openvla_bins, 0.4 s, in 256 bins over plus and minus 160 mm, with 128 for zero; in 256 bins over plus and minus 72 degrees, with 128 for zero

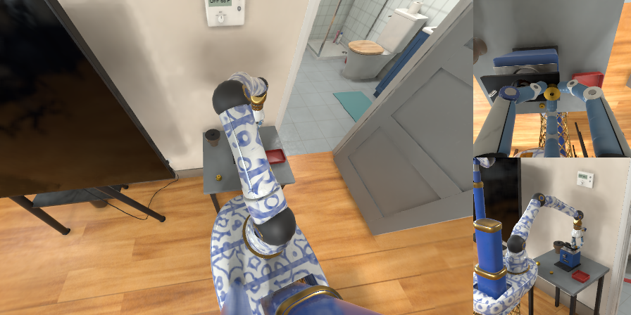R 96 -156 870, 0 56 83, 90 36 -25, 21, tips 0 -18 146, 16 10 146, -16 9 146. Base. Camera 1477, 0 -56 -83

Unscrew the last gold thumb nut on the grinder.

128 128 128 128 80 58 11 128 128 128 128 128 128 128 128 128 128 128 128
